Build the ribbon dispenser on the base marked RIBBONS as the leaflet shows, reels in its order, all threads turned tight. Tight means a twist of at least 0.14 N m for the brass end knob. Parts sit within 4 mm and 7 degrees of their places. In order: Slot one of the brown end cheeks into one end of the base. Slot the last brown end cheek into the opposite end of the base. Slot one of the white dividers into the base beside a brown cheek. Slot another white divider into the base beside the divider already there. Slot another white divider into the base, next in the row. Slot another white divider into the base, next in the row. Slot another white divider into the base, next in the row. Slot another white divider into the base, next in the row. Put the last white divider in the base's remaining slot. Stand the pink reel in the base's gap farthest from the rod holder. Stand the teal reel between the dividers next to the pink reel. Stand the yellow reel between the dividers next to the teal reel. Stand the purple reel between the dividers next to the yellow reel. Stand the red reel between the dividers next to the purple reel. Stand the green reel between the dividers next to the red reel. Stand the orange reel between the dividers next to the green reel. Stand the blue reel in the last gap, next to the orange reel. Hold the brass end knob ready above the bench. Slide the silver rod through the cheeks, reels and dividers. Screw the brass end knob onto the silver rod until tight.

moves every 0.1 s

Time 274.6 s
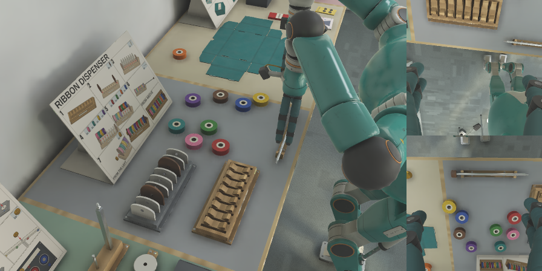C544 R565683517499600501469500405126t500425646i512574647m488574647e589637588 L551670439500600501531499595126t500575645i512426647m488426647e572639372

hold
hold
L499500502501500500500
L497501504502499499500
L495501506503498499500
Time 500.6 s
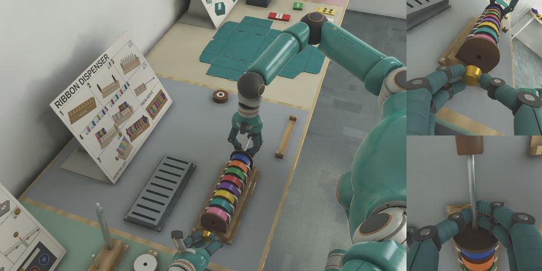C544 R529734473497600494593500464002t500490645i512510646m488510647e581663531 L501732397533544584588454489016t500515644i512480647m488482647e528676298

hold
Rt500506498i500495499m500494498
Rt500499500i500499500m500499500
Rt500499500i500501500m500501500
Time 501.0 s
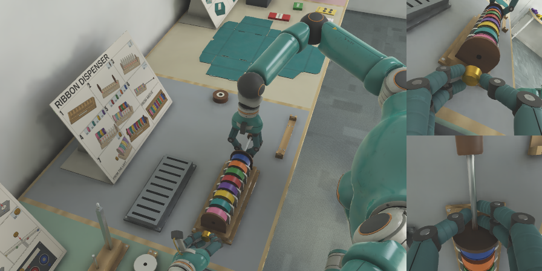C544 R529734473497600494593500464005t500489646i512510647m488511647e581663531 L501733397533544584588454489016t500515644i512480647m488482647e528676298

Rt500498500i500503500m500503500
Rt500497499i500504499m500504499
Rt500492500i500508500m500508500
Rt500484500i500516500m500515500
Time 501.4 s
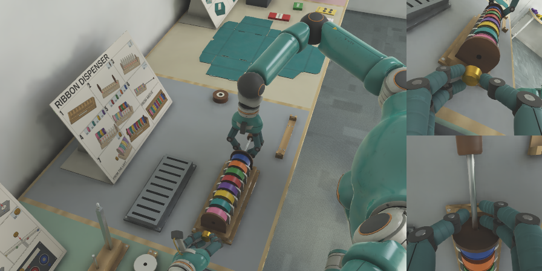C544 R529734473497600494593500464016t500483645i512516646m488516647e581663531 L501733397533544584588454489016t500515644i512480647m488482647e528676298

Rt500483500i500517500m500517500
Ri500512500
hold
Rm500502500
Ri500501500
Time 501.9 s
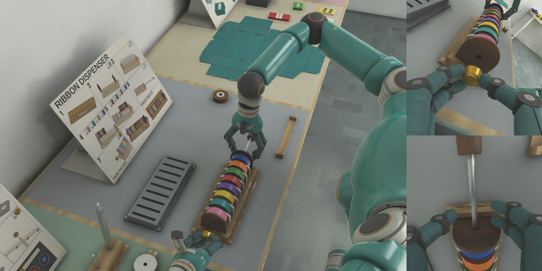C544 R529734473497600494593500464045t500468645i512530646m488531647e581663531 L501733397533544584588454489016t500515644i512480647m488482647e528676298

hold
hold
R500493500
R500481500501501500500
R498473503503508498500
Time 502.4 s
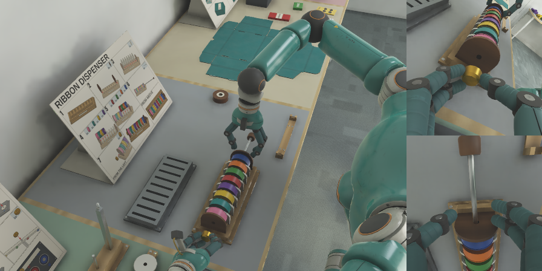C544 R529728473497600495592501462045t500468645i512531646m488531647e582661531 L501733397533544584588454489016t500515644i512480647m488482647e528676298

R494472508507519496500
R491479511510527493500e485484485
R490490512511531491500e481489482
R489498513510533490500e481494482
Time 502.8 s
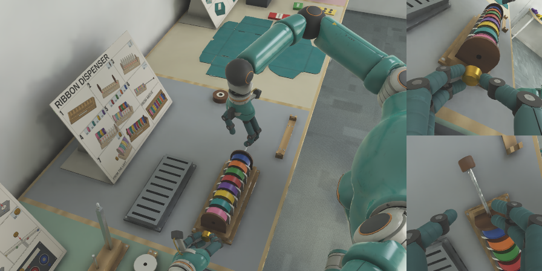C544 R526721478509599508569500428045t500468645i512531646m488531647e576655526 L501733397533544584588454489016t500515644i512480647m488482647e528676298

R489501513509533489500
R489501514507533487500
R490501514504532486500
R491501514501532486500
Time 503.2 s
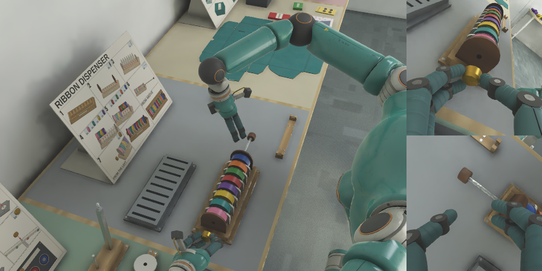C544 R522721484532595506526498403045t500468645i512531646m488531647e569657519 L501733397533544584588454489016t500515644i512480647m488482647e528676299

R493501514499532486500
R495501514498533486500e492509493
R497501514497532486500
R500500513496532486500
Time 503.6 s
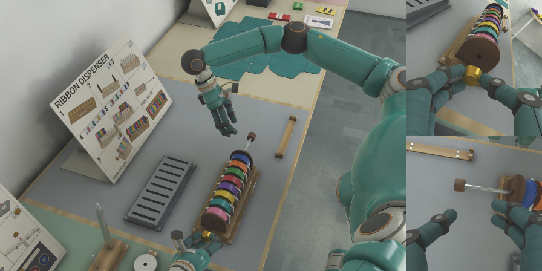C544 R520721490549586483476494403045t500468645i512531646m488531647e565662516 L501733397533544584588454489016t500515644i512480647m488482647e528676298

R503501513495532486500
R505501513494532487500
R508501512493532487500
R511500511493533487500e523509524
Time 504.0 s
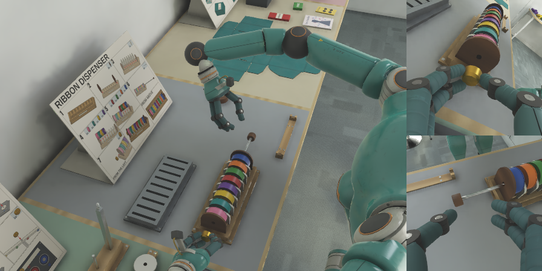C544 R523721494549574455437494423045t500468645i512531646m488531647e569669521 L501733397533544584588454489016t500515644i512480647m488482647e528676298

R513500510492533488500e530507529
R515500509491532490500e537504532
R518501508489532491500e548504534
R520501507487533493500e557509535
